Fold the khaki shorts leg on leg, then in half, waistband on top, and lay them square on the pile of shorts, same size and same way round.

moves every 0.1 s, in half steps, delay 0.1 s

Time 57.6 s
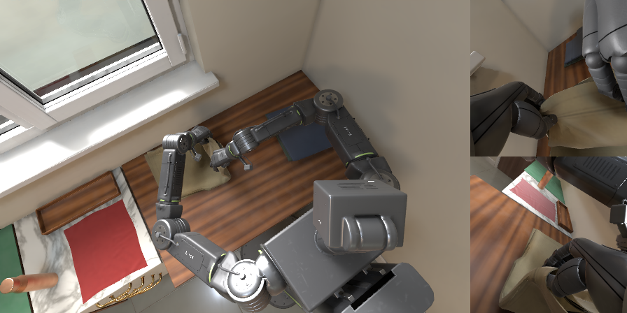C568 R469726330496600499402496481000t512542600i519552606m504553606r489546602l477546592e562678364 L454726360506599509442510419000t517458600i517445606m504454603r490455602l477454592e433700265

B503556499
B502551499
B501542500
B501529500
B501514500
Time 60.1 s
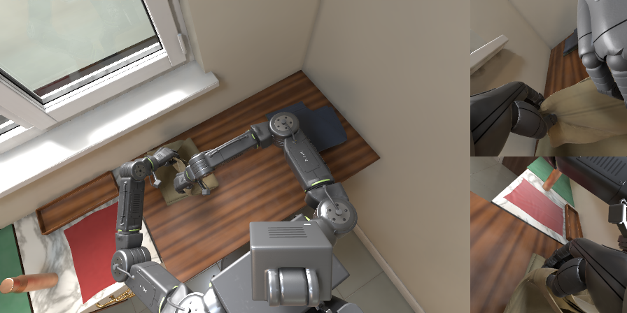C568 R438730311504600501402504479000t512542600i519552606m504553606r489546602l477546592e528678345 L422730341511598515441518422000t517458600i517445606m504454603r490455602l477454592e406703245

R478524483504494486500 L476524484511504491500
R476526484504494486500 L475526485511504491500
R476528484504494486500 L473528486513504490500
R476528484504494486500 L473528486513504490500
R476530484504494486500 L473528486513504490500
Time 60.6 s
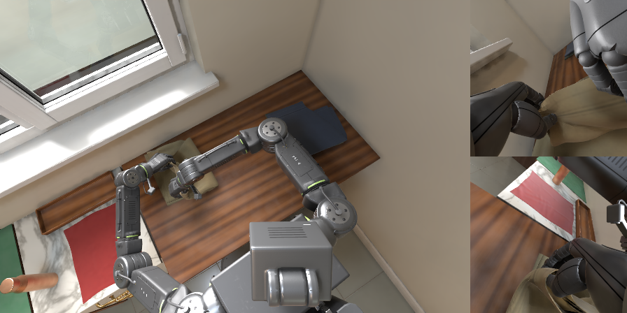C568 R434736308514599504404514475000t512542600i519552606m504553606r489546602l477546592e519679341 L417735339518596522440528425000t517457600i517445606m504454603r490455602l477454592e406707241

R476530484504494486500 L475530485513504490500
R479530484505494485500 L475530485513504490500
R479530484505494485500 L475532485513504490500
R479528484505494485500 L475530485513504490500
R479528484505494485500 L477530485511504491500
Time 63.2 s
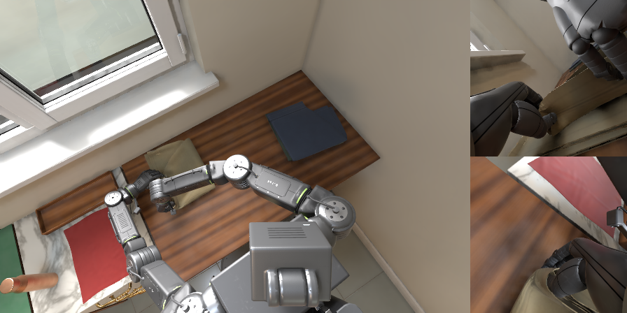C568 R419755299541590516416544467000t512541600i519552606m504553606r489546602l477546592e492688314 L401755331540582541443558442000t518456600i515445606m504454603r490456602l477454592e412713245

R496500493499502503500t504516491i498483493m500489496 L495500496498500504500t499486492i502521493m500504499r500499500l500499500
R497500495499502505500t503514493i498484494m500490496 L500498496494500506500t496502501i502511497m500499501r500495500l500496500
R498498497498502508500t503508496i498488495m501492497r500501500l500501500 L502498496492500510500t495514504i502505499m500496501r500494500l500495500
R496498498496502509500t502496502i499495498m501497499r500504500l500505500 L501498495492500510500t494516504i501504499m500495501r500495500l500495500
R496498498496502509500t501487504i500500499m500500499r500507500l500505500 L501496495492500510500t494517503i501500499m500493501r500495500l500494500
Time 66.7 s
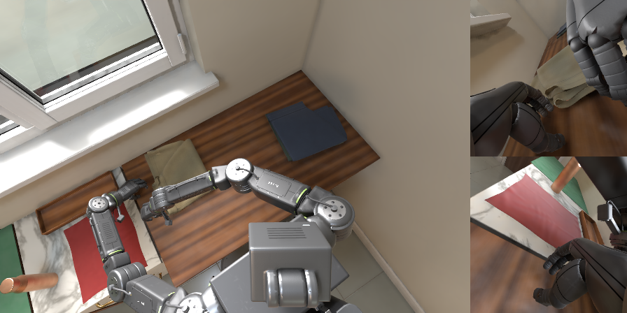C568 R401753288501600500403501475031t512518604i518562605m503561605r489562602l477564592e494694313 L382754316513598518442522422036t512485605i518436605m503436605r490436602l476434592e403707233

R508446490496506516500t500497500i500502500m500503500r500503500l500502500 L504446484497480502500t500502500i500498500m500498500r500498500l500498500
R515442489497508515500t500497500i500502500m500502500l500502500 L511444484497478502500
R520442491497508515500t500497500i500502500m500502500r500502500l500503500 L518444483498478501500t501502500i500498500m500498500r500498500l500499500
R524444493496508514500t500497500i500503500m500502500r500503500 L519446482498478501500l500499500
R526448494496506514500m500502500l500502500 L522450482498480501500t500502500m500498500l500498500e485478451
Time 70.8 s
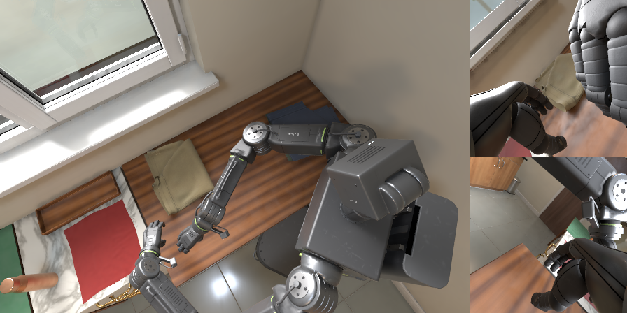C568 R447734261487598489425483436043t512512604i518567605m503567605r489567602l476570592e509691346 L417736271497598517517517403044t513489605i518433605m503432606r489432602l477430592e477700194

R537496539499508503500 L505498516
R542496547499510503500m500501500 L506500518501498502500
R545496553499510503500t500499500 L504500519
R547498556498510501500r500501500l500501500 L505502520t500501500i500499500m500499500r500499500l500499500
R548498562498512501500 L506502522
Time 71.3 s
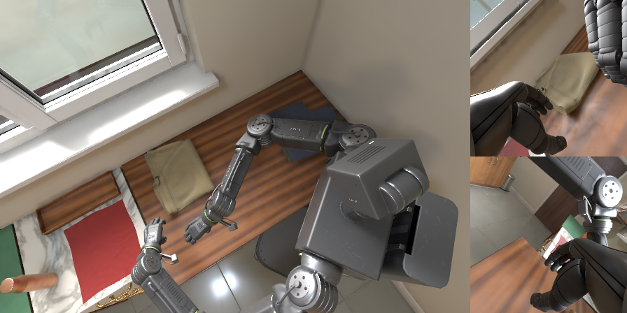C568 R454733269484598489422481441045t513511604i518568605m503568605r489568602l476570592e512694354 L417736274497598517518518403044t513489605i518433605m503432606r489432602l477430592e476701195

R550498570498512501500i500501500m500501500 L505504525503498501500
R549500576498514504500e548510569 L505506525
R549500580498514504500t500499500l501501500 L505508525
R548500586499514503500 L505510525
R545500589498516501500i500501500m500501500r501501500l500501500 L504512526503498501500
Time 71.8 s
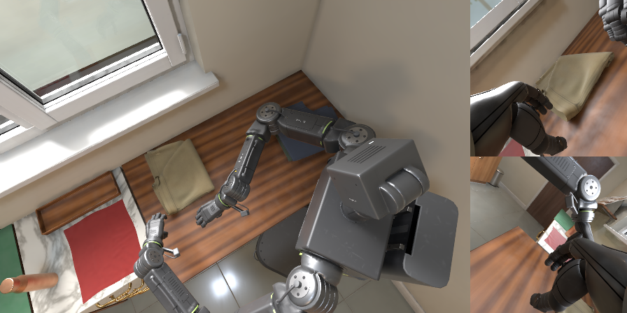C568 R463733284481598489417478448047t513510604i518569605m503569605r489569602l477571592e521697368 L418738279496598519518519404045t513490605i518432605m503432605r489431602l477429592e476702197

R543500593498516501500 L504512526
R537500594498516504500t500499500i500501500r500502500 L504514526t500501500i500499500m500499500r500499500l500499500
R533500596499516503500r500501500e571490565 L505516525501498502500
R528500599499516503500t500498500i500501500m500501500r500501500l500501500 L504518526501498502500
R525502601500516500500t500499500 L503518524503498501500
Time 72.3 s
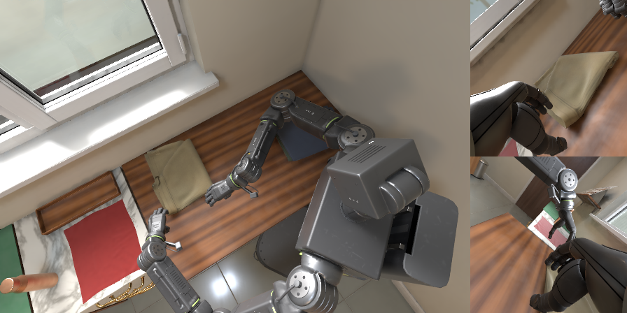C568 R470733302478597489412476458049t513509604i518570605m503570605r490571602l477572592e535698382 L418741284496598520519520404047t512490605i518431605m503431605r489431602l476428592e475705201

R520504604500516500500t500499500i500501500m500502500r500501500l500501500 L503520524503498501500
R514508607500514500500t500499500i500501500m500501500 L503520521
R509510611500514500500i500501500m500501500r500502500l500501500 L503522521501498502500
R504510614500514500500t500499500i500501500 L503520521503498501500
R500512614500514500500t500498500i500502500m500501500l500501500e563470532 L502522520
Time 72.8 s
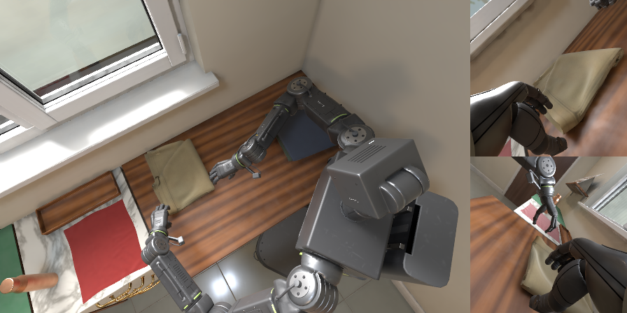C568 R472735324477597491409475468051t513507604i518571605m503571605r490572602l476574592e550694393 L418745289495598521521522405047t512490605i518431605m503431605r489430602l476428592e475707204

R495514614502514499500i500501500 L501522518
R491514612502512499500i500501500m500501500r500501500 L501524518
R488514609500512500500 L499526514
R486514606500512500500t500499500i500501500m500501500l500501500 L499528514
R483516601500512500500 L500528512
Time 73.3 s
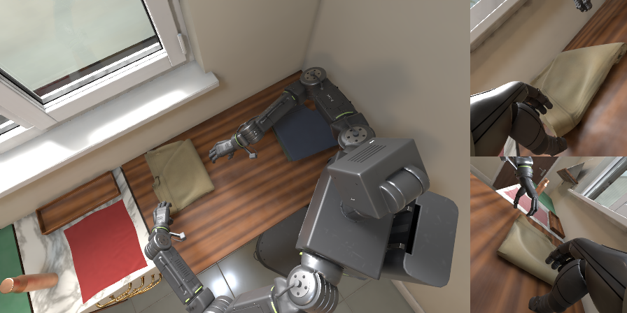C568 R470738347476597493406476476054t513506604i518573605m503573605r490573602l476575592e562688399 L418751292495597522521522405047t512490605i518431605m503431605r489430602l476428592e475710208

R481516594500512500500i500501500m500501500r500501500 L500528512
R480514588500510500500 L500526512
R480512581501510502500t500499500i500501500m500501500 L501526509
R481510574501508502500 L500522507
R485510565501508502500 L501520506t500499500r500501500l500502500
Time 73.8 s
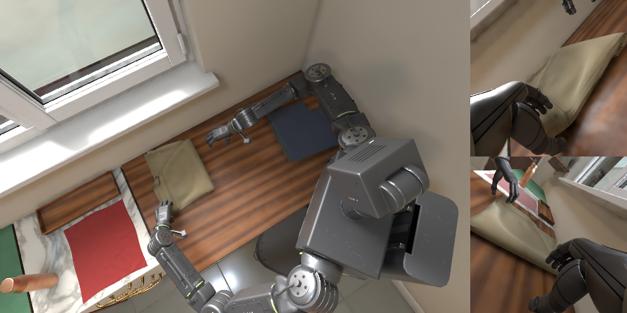C568 R466741365476597495405476483056t512505604i518574605m503574605r490574602l476575592e566686401 L417756295495597522521522405047t512490605i518431605m503431605r489430602l476428592e476712212

R489506544 L500514504t500494500i499503500m500502500r500506500l500507500
L501508502501498502500t500498500i500502500r500502500l500501500
R498498508 L499502503504498502500t500493499i500504500m500502499r500505500l500504500
L500498504505500501500t501484497i500509499m500506499r500504500l501504500
R502498499 L500498504507500500500t500498500i500503500m500504500r500502500l501502500
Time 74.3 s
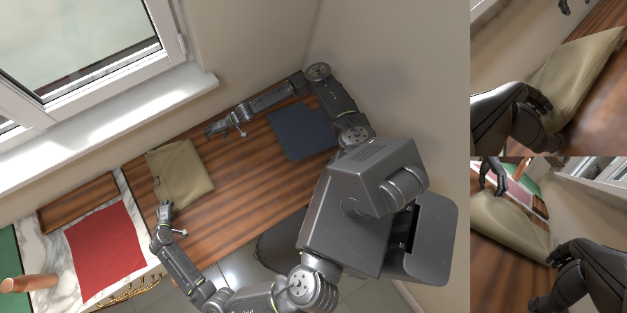C568 R464742373476597496404475485057t512505604i518574605m503574605r490574602l476575592e565685401 L417759296494597523522523405038t513484604i518434605m503433605r489435602l476434592e476713213

L500498504507500500500t501493499i500505500m500503500r500504500l500504500
L500500504508500502500t501484496i500510498m500506499r500505500l500505500
L500500504508500502500t503472490i499516496m500509498r500505500
L502500503511500503500t503474489i499515496m500510498r500505500l500504500
L502498503511500503500t502486494m500507499r500505500l500505500
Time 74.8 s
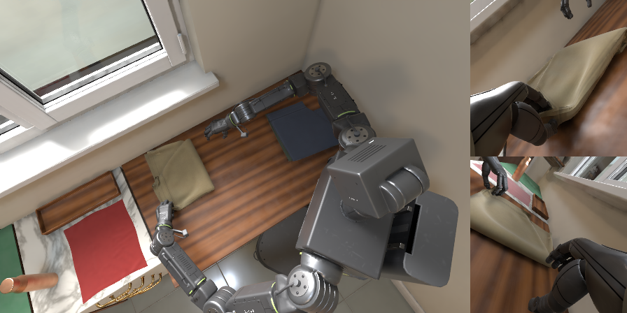C568 R464742373476597496404475485057t512505604i518574605m503574605r490574602l476575592e565685401 L416759297494596528521529407003t514462599i517448603m503443604r489442602l477440592e477715214

L502498503512500505500t501494498i500509498r500505500l500506500
L500500504514500504500t500497500i500509498r500505500l500505500
L500500504515500503500t500499500i500508498m500503500r500504500l500504500
L500500504518500503500t500497500i500509498m500504500r500503500l500503500
L502500503521500504500t501495498r500503500
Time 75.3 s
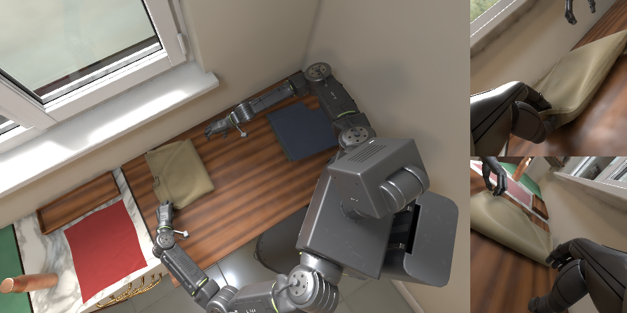C568 R464742373476597496404475485057t512505604i518574605m503574605r490574602l476575592e565685401 L416759298492593537520538410001t514461600i517448604m503447604r489449602l477448592e479717214

L501500502522500506500t501490496i500511497m500505499l500502500
L501502502522500506500t502484493i499514495m500506498r500502500l500502500
L501502502519500505500t502485493r500502500
Lt501487494i499513495r500502500l500502500
Lt501491496i500512496r500502500l500502500
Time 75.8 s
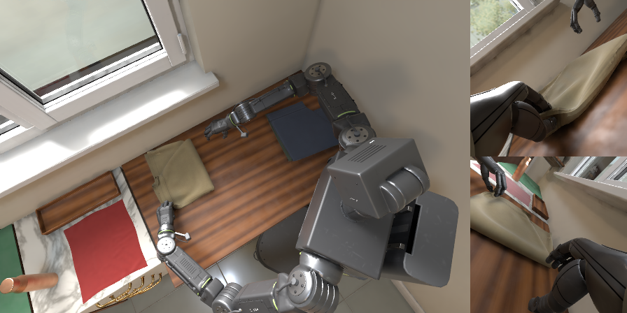C568 R464742373476597496404475485057t512505604i518574605m503574605r490574602l476575592e565685401 L416759299489586549519551416000t513461601i517448605m503450604r489452602l477451592e483721216

L500498500503498501500t501494498i501510497m501504499
Lt501493497i500511497
Lt502484492i500516494m501507497r500501500
Lr500502500l500501500
Lt502481490i499517493m500508497
Lt503476485i498520491m500509496
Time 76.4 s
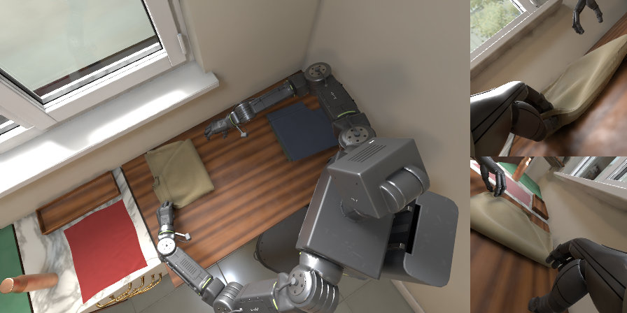C568 R464742373476597496404475485057t512505604i518574605m503574605r490574602l476575592e565685401 L416759300488585551519552417000t515461601i519449606m504450605r489454603l476453592e483722216

Lt503475484i498521490m500510495l501501500
Lt504475484i500522490
hold
hold
Lr500501500
Lt504475484
hold
Ll500501500
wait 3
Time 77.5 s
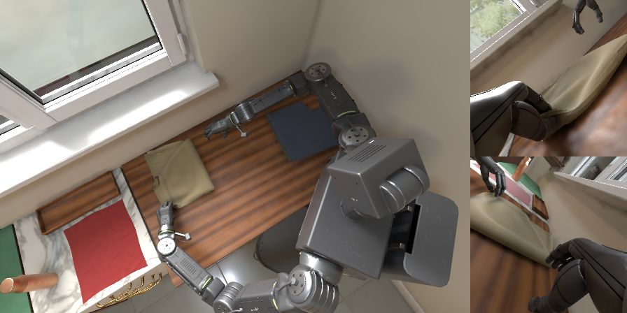C568 R464742373476597496404475485057t512505604i518574605m503574605r490574602l476575592e565685401 L416759300488585551519552417000t513460601i516448606m503451605r489456603l477455592e483722216

hold
R501500497
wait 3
L501498497
L500496496
L498492492
L496490489
L492488486
L491490484
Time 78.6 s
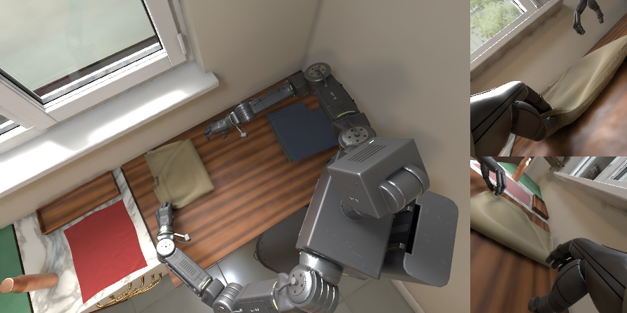C568 R463742373476597496404475485057t512505604i518574605m503574605r490574602l476575592e565685401 L415758299488585551519552417000t513460601i516448606m503451605r489455603l477455592e483722216

L490492483
L490494483
L489496481
L490498483
L490498483
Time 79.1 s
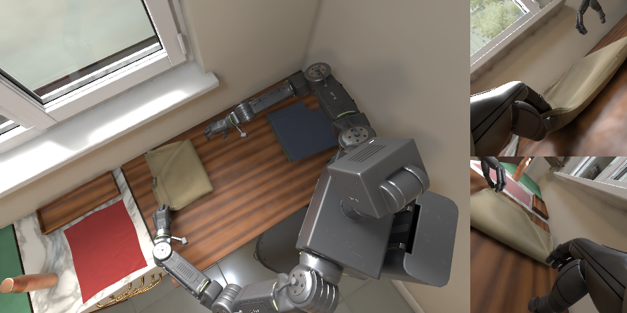C568 R464742373476597496404475485057t512505604i518574605m503574605r490574602l476575592e565685401 L413757295488585551519552417000t513460601i516448606m503451605r489455603l477455592e482721215

L492498486
L493498488
L496498489
hold
hold
